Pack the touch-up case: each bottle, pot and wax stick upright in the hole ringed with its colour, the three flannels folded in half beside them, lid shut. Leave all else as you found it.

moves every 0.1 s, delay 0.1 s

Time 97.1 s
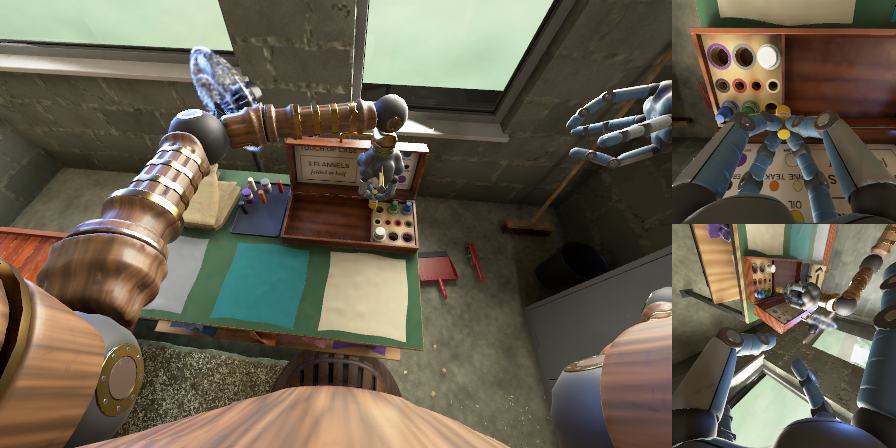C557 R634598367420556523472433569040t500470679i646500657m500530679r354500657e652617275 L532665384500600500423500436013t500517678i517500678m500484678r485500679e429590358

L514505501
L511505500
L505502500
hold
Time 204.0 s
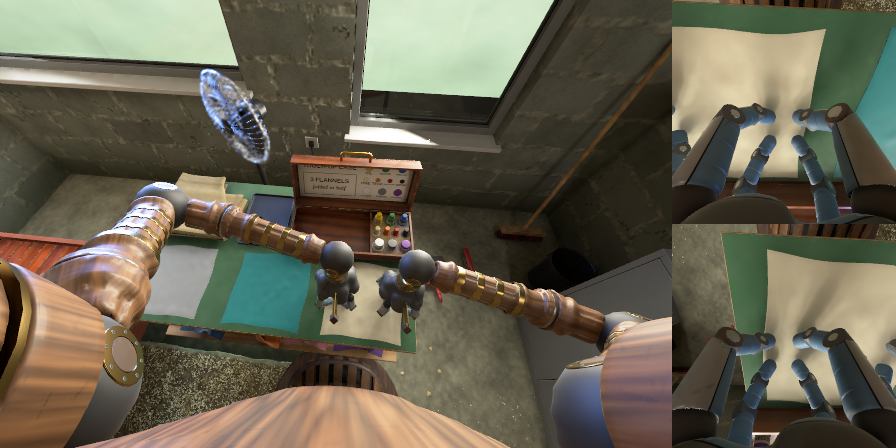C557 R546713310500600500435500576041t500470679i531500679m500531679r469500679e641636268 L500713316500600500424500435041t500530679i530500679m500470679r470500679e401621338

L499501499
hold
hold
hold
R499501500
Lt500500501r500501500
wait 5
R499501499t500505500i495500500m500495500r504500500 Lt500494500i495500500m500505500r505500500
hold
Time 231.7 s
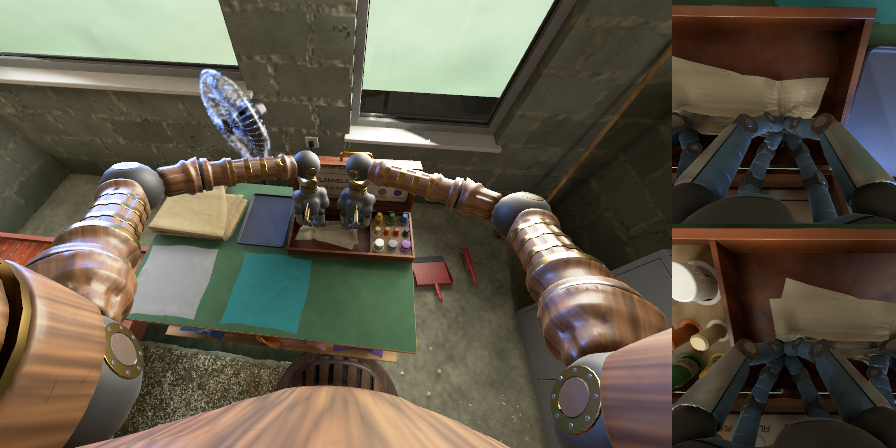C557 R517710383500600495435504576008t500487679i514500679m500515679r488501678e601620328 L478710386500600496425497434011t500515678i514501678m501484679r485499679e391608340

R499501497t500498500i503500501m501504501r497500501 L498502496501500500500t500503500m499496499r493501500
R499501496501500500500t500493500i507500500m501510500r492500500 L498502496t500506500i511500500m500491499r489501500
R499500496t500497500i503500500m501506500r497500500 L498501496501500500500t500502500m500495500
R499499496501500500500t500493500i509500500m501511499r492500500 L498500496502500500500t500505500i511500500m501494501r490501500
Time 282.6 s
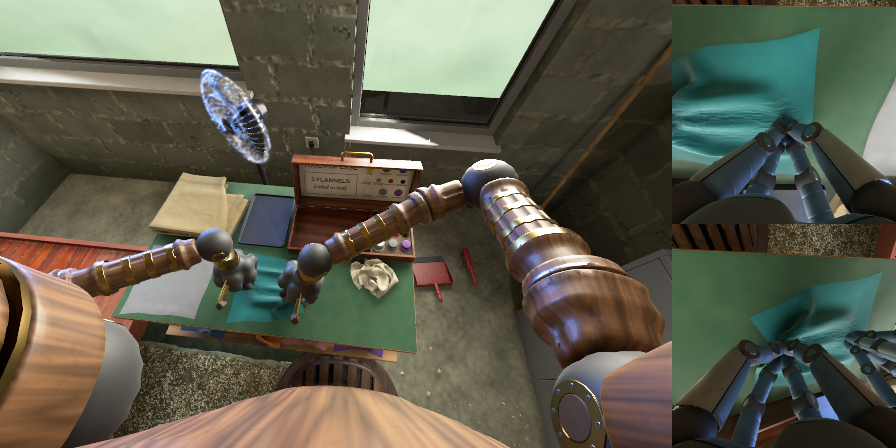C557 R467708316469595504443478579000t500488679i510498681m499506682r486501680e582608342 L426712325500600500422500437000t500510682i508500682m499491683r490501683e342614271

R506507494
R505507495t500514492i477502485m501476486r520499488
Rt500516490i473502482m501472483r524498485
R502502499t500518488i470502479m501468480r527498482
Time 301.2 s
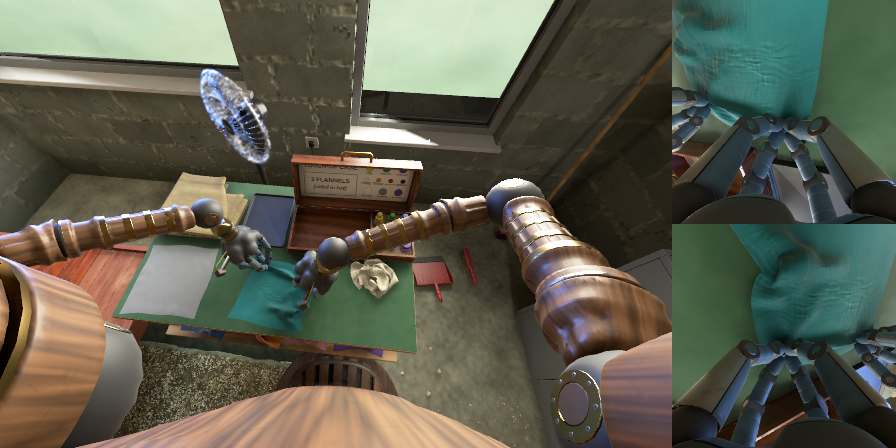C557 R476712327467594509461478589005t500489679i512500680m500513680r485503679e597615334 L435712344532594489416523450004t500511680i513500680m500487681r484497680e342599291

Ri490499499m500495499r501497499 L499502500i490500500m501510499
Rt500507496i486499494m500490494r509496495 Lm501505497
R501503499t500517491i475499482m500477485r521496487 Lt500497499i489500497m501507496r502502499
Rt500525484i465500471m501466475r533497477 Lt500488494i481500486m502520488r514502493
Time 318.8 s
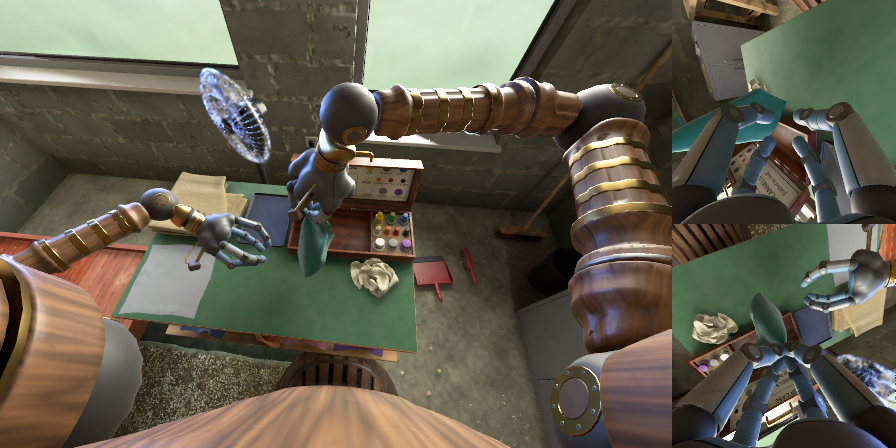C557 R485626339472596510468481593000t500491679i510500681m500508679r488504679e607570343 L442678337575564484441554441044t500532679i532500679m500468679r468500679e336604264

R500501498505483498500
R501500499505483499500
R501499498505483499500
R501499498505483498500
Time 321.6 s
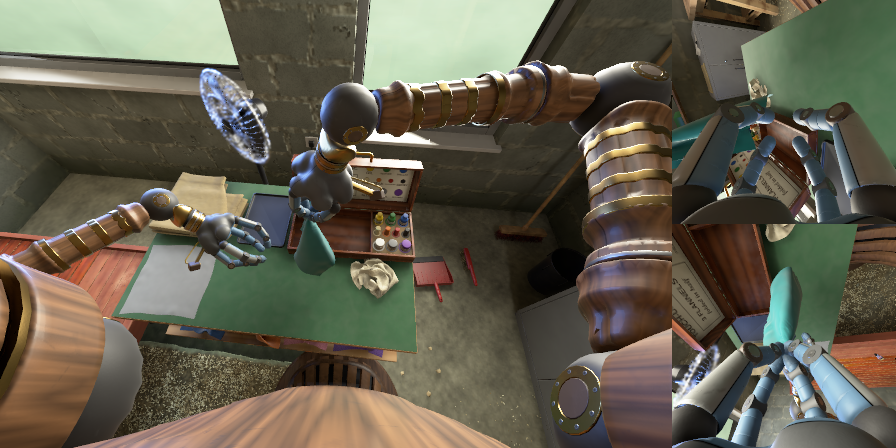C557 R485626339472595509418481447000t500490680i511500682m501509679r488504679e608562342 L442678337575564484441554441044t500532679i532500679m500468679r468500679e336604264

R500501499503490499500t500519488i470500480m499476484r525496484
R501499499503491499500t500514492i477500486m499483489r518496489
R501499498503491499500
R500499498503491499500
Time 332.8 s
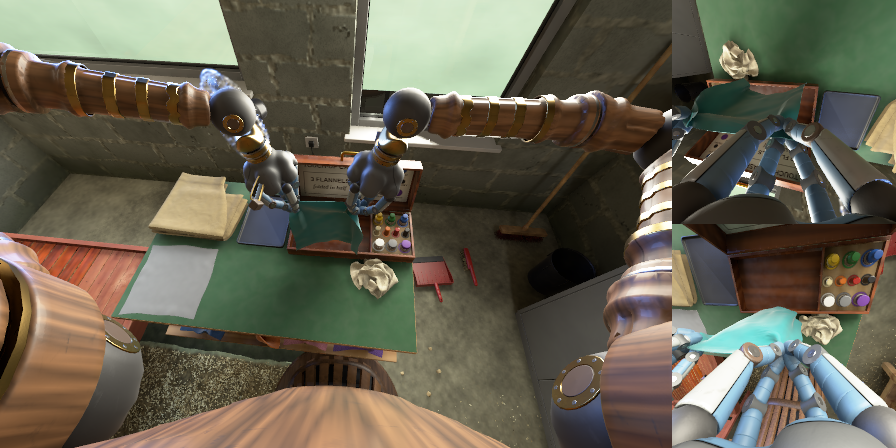C557 R516641353478598501560514421000t500490680i511499682m501509679r488504679e631567327 L470643357524597498426517435000t500509682i512502683m498491683r486497681e360540324

R500503501501496500500 L501498500501500502500
R500502500
hold
hold
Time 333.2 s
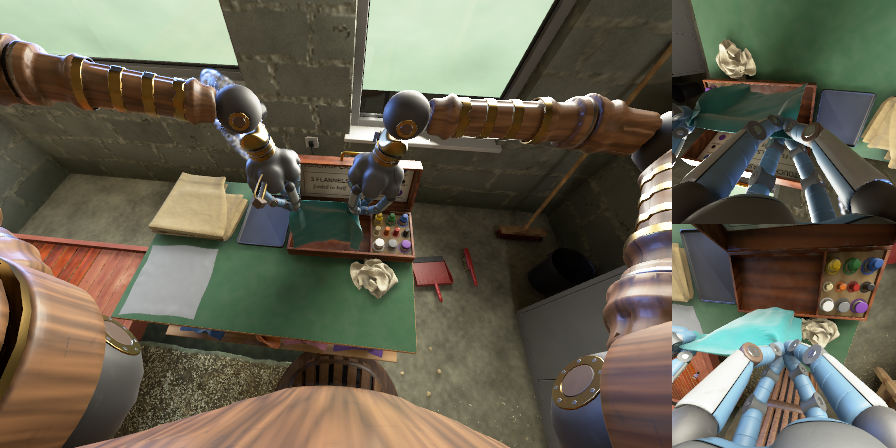C557 R516642354479598501564514425000t500490680i511499682m501509679r488504679e632567327 L470642357521598499426515435000t500509682i512502683m498491683r486497681e362538326

hold
L499499499
hold
R498499499
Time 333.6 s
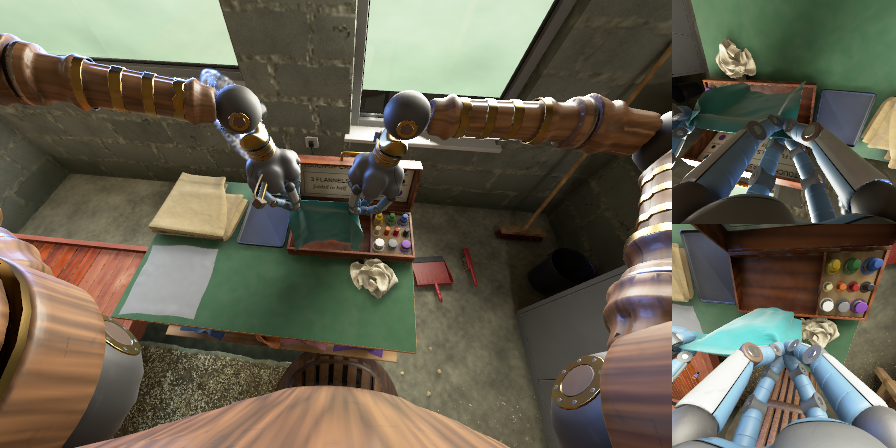C557 R516642354479598501564515424000t500490680i511499682m501509679r488504679e632567327 L470642357521598499426515435000t500509682i512502683m498491683r486497681e363538326

hold
L498499499
hold
hold
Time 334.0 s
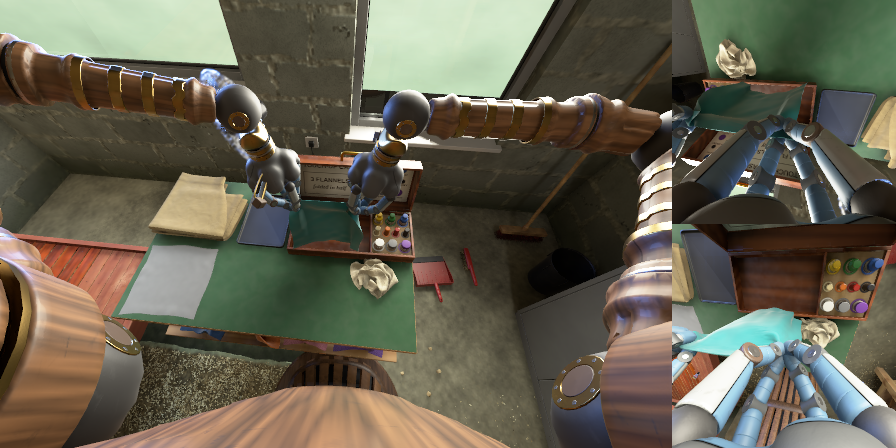C557 R516642354479598501564515424000t500490680i511499682m501509679r488504679e631567327 L470642357521598499426515435000t500509682i512502683m498491683r486497681e362538326

hold
hold
hold
hold
R500503499500500499500 L501503499500500501500
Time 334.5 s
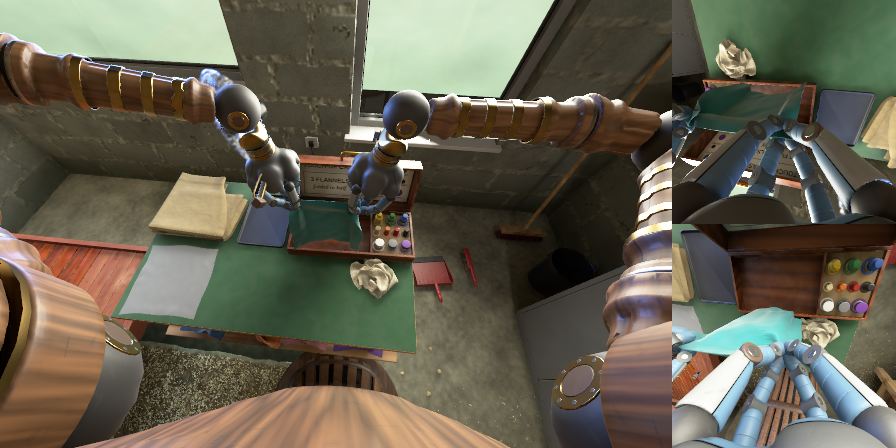C557 R516642354479598501564515424000t500490680i511499682m501509679r488504679e631567327 L470642357521598499426515435000t500509682i512502683m498491683r486497681e362538326

R501506499500500498500 L502507498e509500508
R502508499500500498500 L503509499500500502500
R502508499500500498500 L502509499
R502509499500500498500 L503509499500500502500
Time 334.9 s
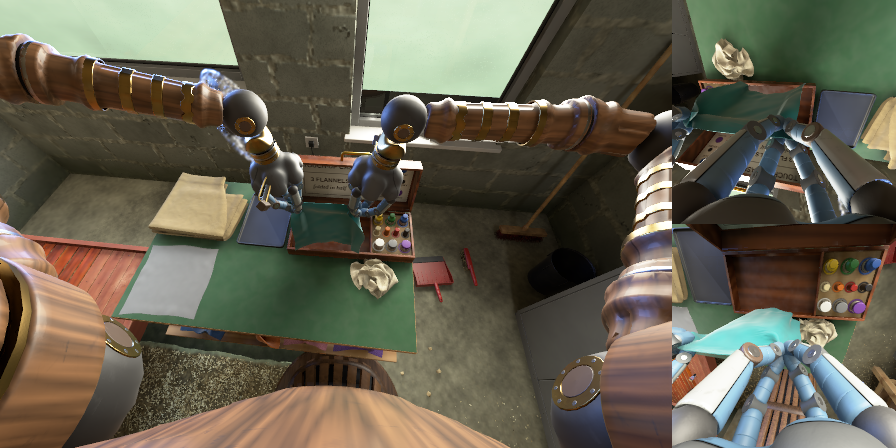C557 R517645354481598501564513424000t500490680i511499682m501509679r488504679e631568327 L471645357519598499425513435000t500509682i512502683m498491683r486497681e365538328

R501510499500500498500e498500502 L502510499500499502500
R501511500500500497500 L501511499500500502500
R501512500 L501512500501500502500
R500513501501500498500 L500512501501500502500
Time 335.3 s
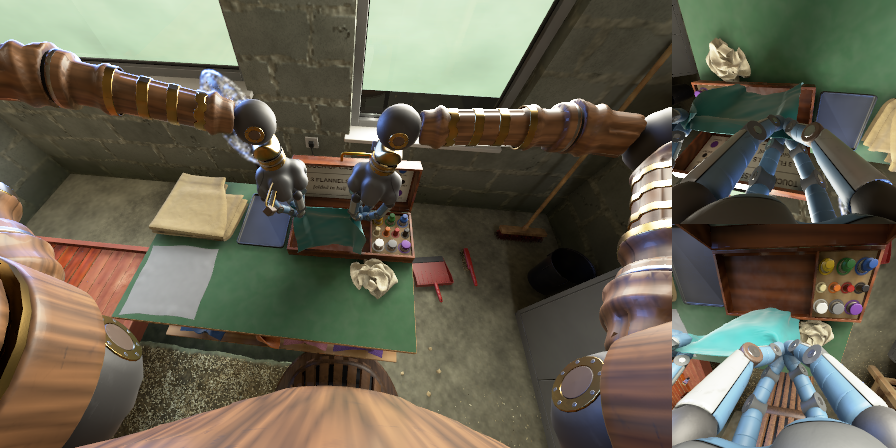C557 R518650354485599500565510424000t500490680i511499682m501509679r488504679e629568329 L472650357516599499425511435000t500509682i512502683m498491683r486497681e368541332

R499513501 L500513501502500501500
R499513502502500499500 L500513502
R500513503503500500500 L499514503502500500500e505507505
R500512506503500500500 L499513505503500500500
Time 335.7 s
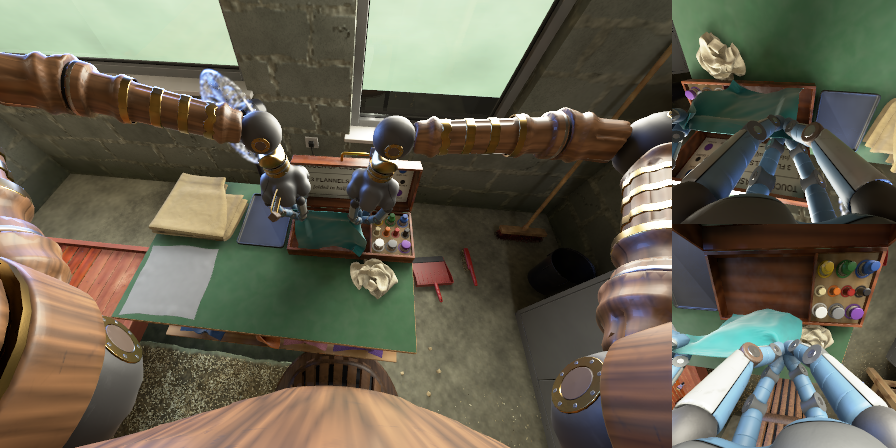C557 R518656355486599502565511425000t500490680i511499682m501509679r488504679e628571329 L473656358514599501425511435000t500509682i512502683m498491683r486497681e370544334

R500512507503500499500 L500511507503500500500
R499511509503500499500 L500511509503500500500
R499510511504500500500 L500510511504500500500
R500509512504500500500 L500509513504500500500
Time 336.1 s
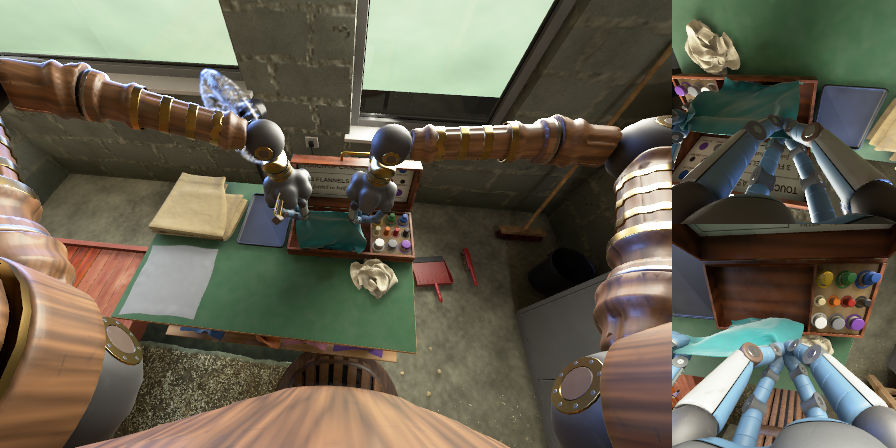C557 R519662360487599507565514425000t500490680i511499682m501509679r488504679e627574330 L473662363514599505425514436000t500509682i512502683m498491683r486497681e372547336

R501509512504500500500e498502501 L500509513504500499500
R500510512504500500500 L500510512504500499500
R499510512505500500500 L499510512505500500500
R500510511505500499500 L500510511505500500500
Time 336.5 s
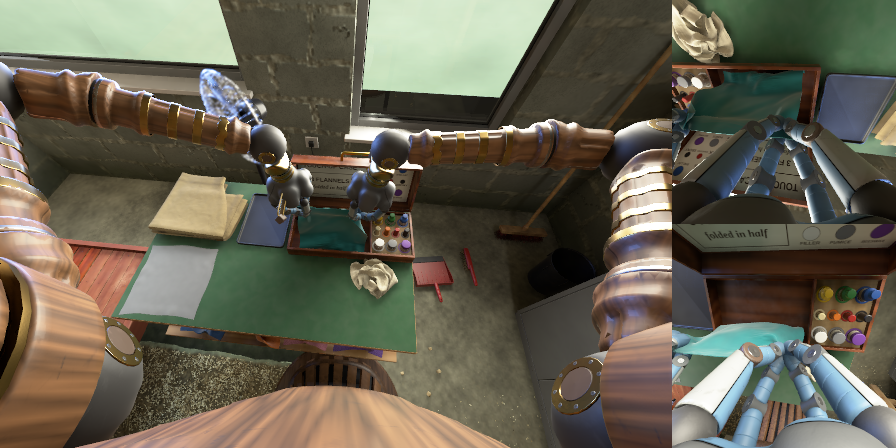C557 R519666366487598512565518426000t500490680i511499682m501509679r488504679e627576330 L473666369515598511425518437000t500509682i512502683m498491683r486497681e372550337

R501510511505500499500 L500510511505500499500e503508503
R500510511505500500500 L500510511505500499500
R500510510505500500500 L500510511505500500500
R500510510505500500500 L500511510505500500500
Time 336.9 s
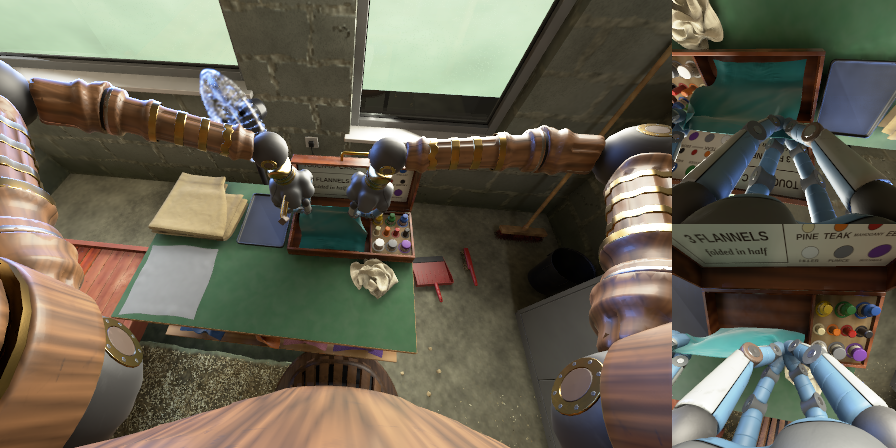C557 R520671371487597519565523428000t500490680i511499682m501509679r488504679e626578330 L474671375515597518425523438000t500509682i512502683m498491683r486497681e373554338

R500510510505500500500 L500511510505500499500
R500510510505500499500 L500510510505500499500
R500510510505500499500 L499509510505500500500
R499510509505500500500 L499509509505500500500
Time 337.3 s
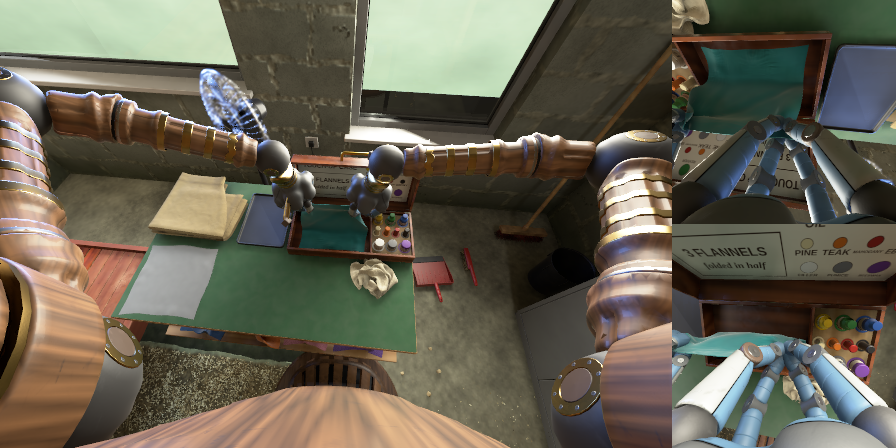C557 R520676377488596526565527429000t500490680i511499682m501509679r488504679e625581330 L474676380516596524425528440000t500509682i512502683m499491683r486497681e374559339

R499509508504500500500e499506500 L500510508505500500500e503510502
R500509507504500500500 L500510507504499499500e503510503
R500509507504500500500 L500509507504500499500
R500509506504500500500 L499509506504500500500
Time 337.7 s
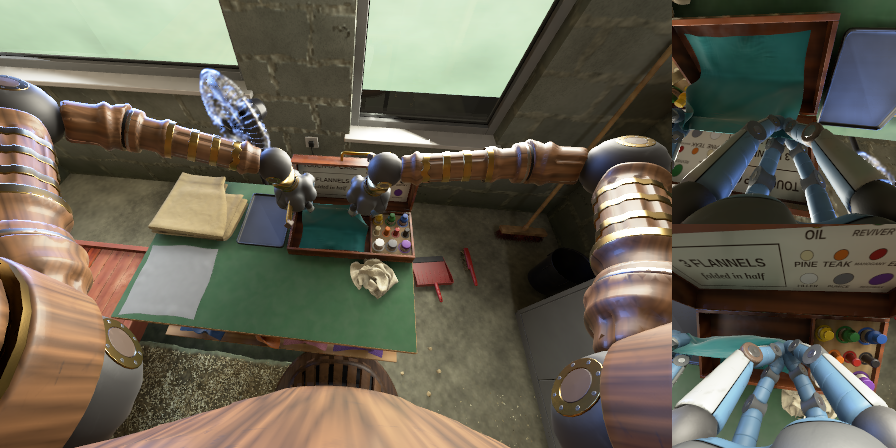C557 R520680381488594532565532431000t500490680i511499682m501509679r488504679e624584330 L475680384516594530425532441000t500509682i512502683m499491683r486497681e374564340

R499509505503500499500 L499509505503500500500
R499509504503500499500 L500508504503500500500
R499508503 L499508504503500500500
R500507502502500500500 L499508503
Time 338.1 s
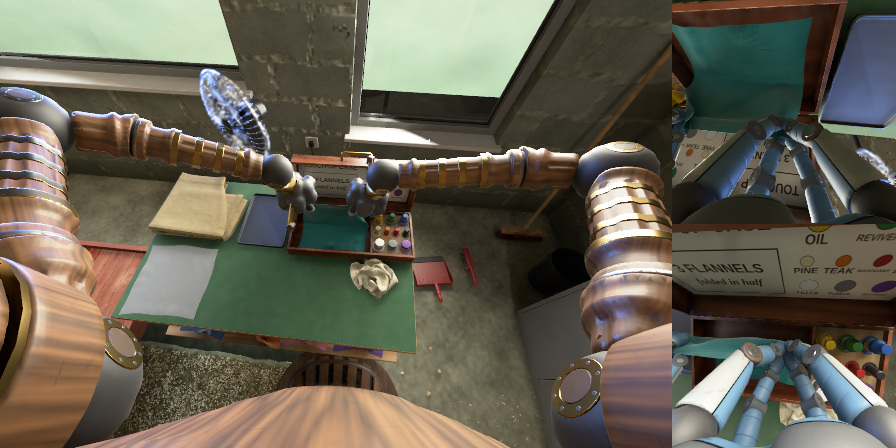C557 R520685383489593536566534433000t500490680i511499682m501509679r488504679e623587330 L475684387516593534425534443000t500509682i512502683m499491683r486497681e375568340

R500506502502500500500 L499506502502500499500
L500503500
hold
R499499499 L499499499
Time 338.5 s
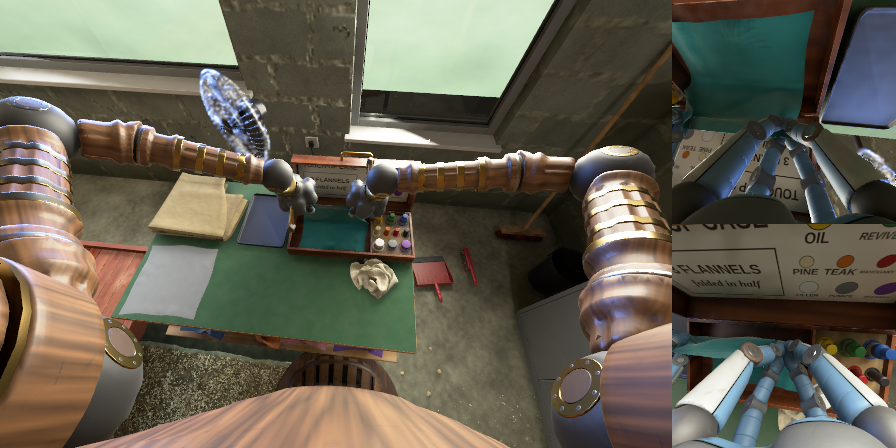C557 R521687385489592537566535433000t500490680i511499682m501509679r488504679e623589330 L475687388517592536426536444000t500509682i512502683m499491683r486497681e374572339

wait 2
R498503499 L499503499
R498506499500501499500 L498506499500499501500
R497508498 L498508498
R497508497500500499500 L498509497500500501500
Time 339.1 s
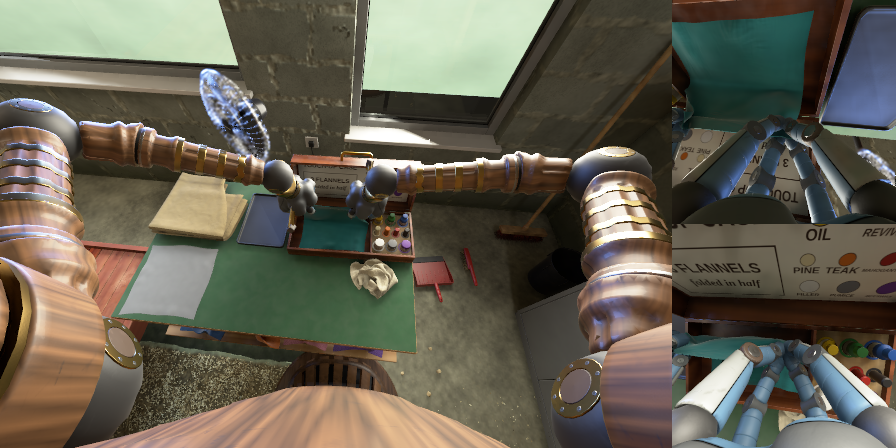C557 R520688385489592537565535433000t500490680i511499682m501509679r488504679e622590330 L475688388516592536426535443000t500509682i512502683m499491683r486497681e375573340

R497509497500500498500 L498509496500500502500
R497510496500501498500 L498509495e507504504
R498510495 L498510494500499502500
R499510494500501499500 L499510494
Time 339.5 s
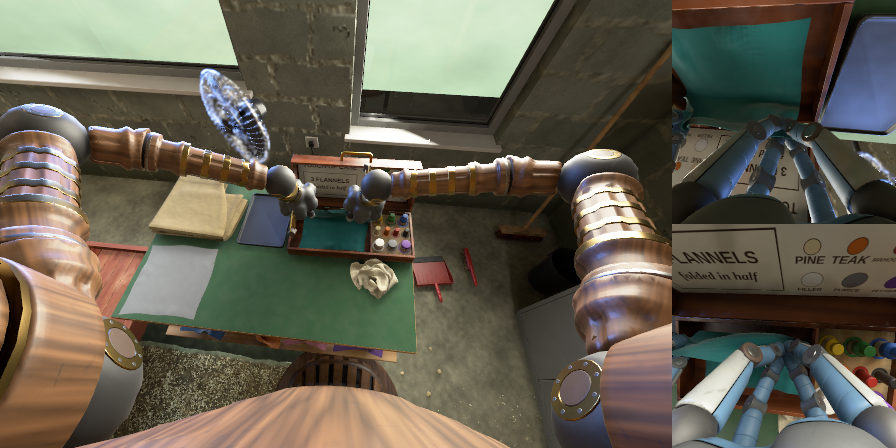C557 R519693384492592537566533432000t500490680i511499682m501509679r488504679e620593331 L474692387514592536425534443000t500509682i512502683m499491683r486497681e376576340

R499510491500501498500 L499510491500499501500
R498509488499500498500 L498510489500499502500
R497509487499500498500 L498510487
R498508487 L499509486499500501500
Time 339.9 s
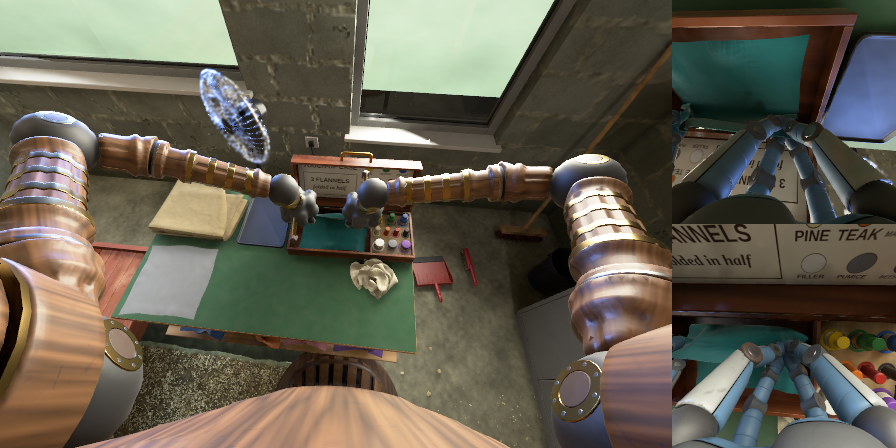C557 R519697380494593536566531431000t500490680i511499682m501509679r488504679e618595331 L474697384511593536425531442000t500509682i512502683m499491683r486497681e377580341

R498508487499501499500 L499508487499500501500
R499507487498501499500 L499507487499500502500
R498507487498500499500 L499507487498499502500
R498506488498500499500 L499506488498499501500e503502502
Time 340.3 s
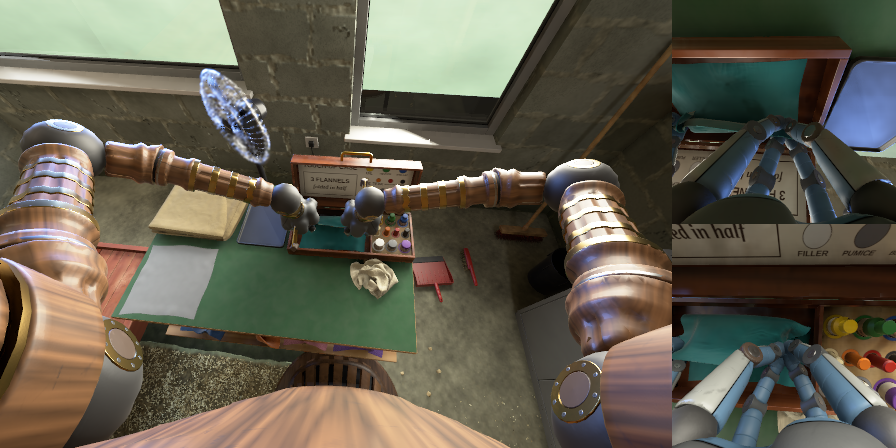C557 R519701375496594535566529430000t500490680i511499682m501509679r488504679e617598331 L473701378509593535425529441000t500509682i512502683m499491683r486497681e378583340

R498505488498501498500 L499505488e503500502
R498504488 L499504489499500501500e503501502
R498504489499500499500 L499504489498500501500e503504501
R499503490498500499500 L499504489498500501500
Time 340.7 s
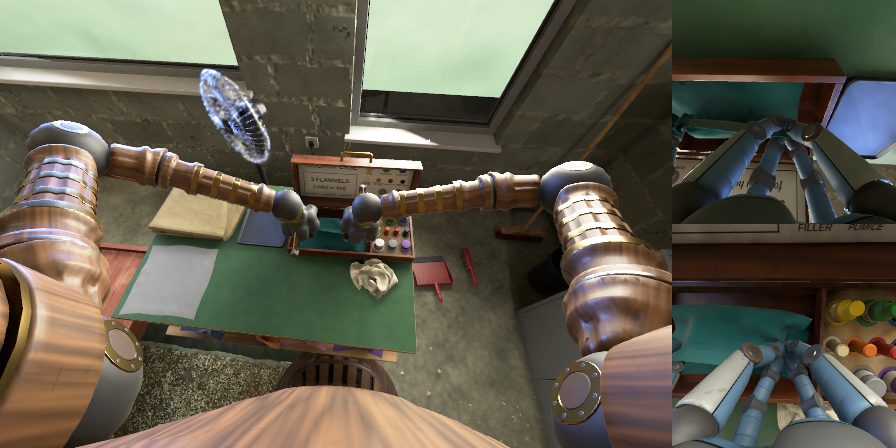C557 R518704370498595533566526429000t500490680i511499682m501509679r488504679e615600331 L473704373507594533425527440000t500509682i512502683m499491683r486497681e379584341

R499502491 L499502491
R499502493 L499502493
R499501496
hold
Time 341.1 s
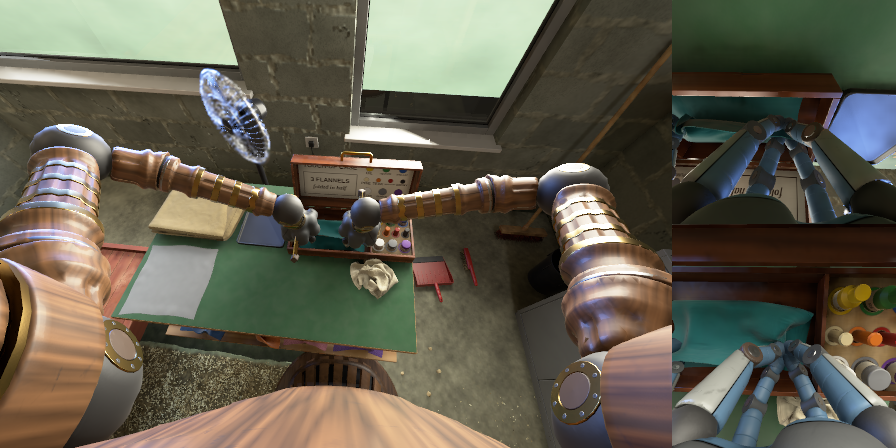C557 R518705366498595531566524429000t500490680i511499682m501509679r488504679e615601331 L473705369506595531424525439000t500509682i512502683m499491683r486497681e379586340

hold
L499499499
hold
Rt500514492 Li458498468m501542471
Rt500510494i483501489m499488492r514496492 Lt500477485i467498477m501534478r532503478
Rt500501497i494501494m499498497r505496496 Lt500494494i485498488m502512492r515503490
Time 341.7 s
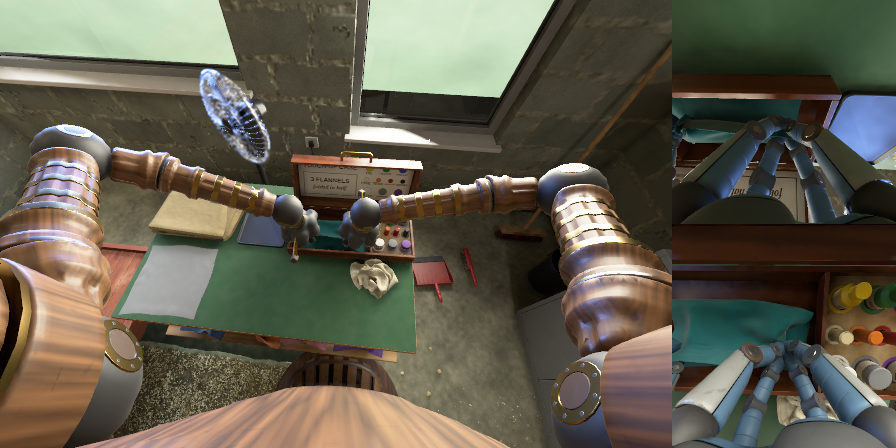C557 R518705366499595531566524429000t500490680i511499682m501509679r488504679e615601331 L473705369506595531424525439000t500509682i512502683m498491683r486497681e379586340

Rt500494499i504501497m499506499r498496499 Lt500505497i501498495m501497495r500503497
Rm499507500r497496499 Lt500509499i504498496m501491497r498503498
Rt500495499i503501498r497497500 Lt500507498i504497497m501487498r498503498
Rt500498500 Lm501491497
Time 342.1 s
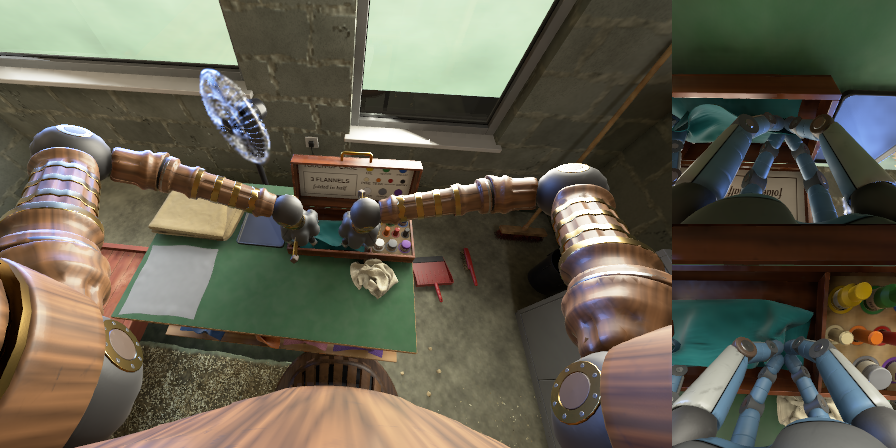C557 R518705366499595531566524429009t500485679i514500679m500514678r485500678e615601331 L473705369506595531424525439009t500516679i514501678m499487680r485499679e379586340

Ri501500500 Lt500500499i501499500m501498498r499500500
Rt500498500i504500500m500503500r497500500 Lt500502500i504500501m500499500r496500501
Rt500497500i504500500m500504500r496500500
R499500498
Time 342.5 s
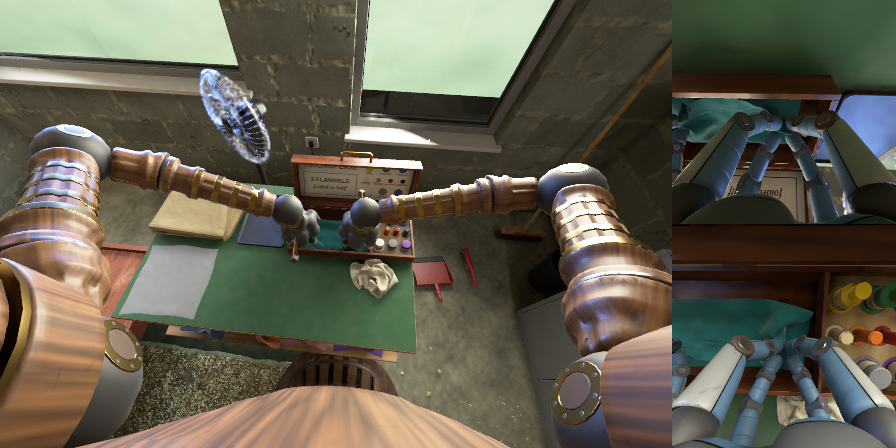C557 R518705366499595531566524429014t500482679i517500678m500517678r483500679e615601331 L473705369506595531424525439018t500518678i518499678m500481678r483500678e379586340

hold
Rt500498500i503500500m500503500r497500500 Lt500503500i503501500m500498500r497500500
Rt500497500i504500500m500503500r497500500 L499500498m500497500r496500500
R500499498 Lr497500500
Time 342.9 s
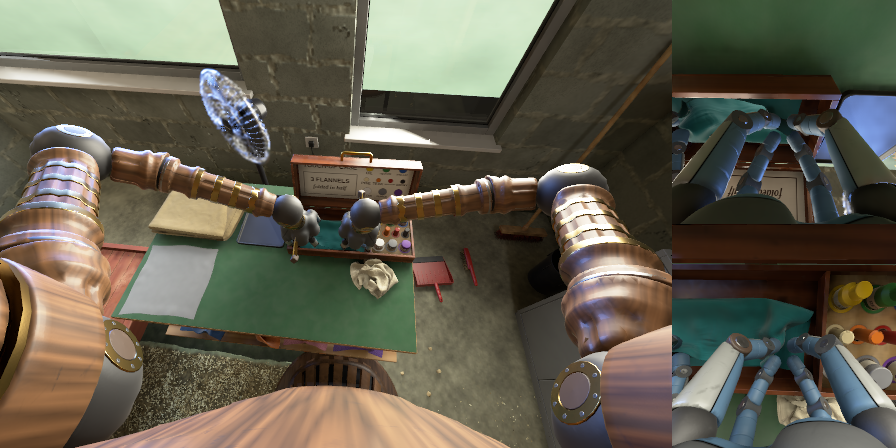C557 R518705366499595531566524429021t500480679i520500678m500520678r479500679e615601331 L473705369506595531424525439022t500521678i521500679m500479679r480500679e379586340

hold
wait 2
L499499498
hold
R499499498
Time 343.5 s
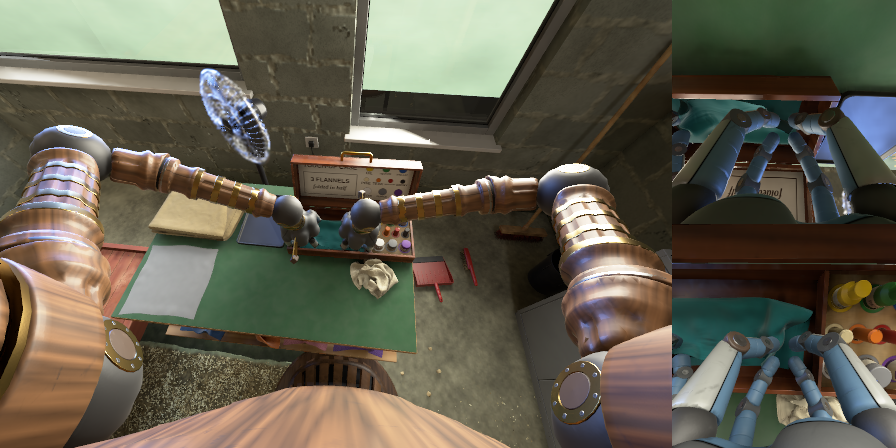C557 R518705365499595531566524429025t500478679i523500678m500522678r478500679e615601331 L473705369506595531424525439025t500522678i522500679m500477679r478500679e379586340

R499498498 L500499499
R499497499 L500497499
R499494499 L499494498
R499490499 L499490498
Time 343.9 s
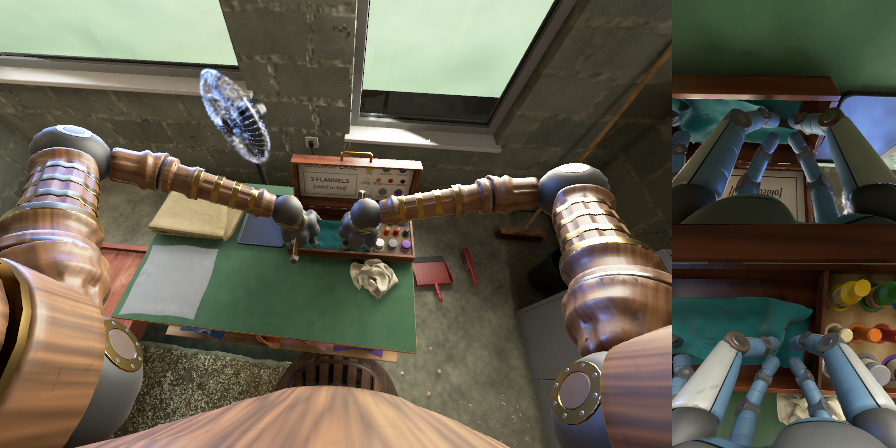C557 R518704365499595531566524429025t500478679i523500678m500522678r478500679e615601331 L473704369506595531424525439025t500522678i522500679m500477679r478500679e379585340

R499486499 L499486499
R500483499 L499483499
R500480499 L499481499e501484503
R499478499 L499479499
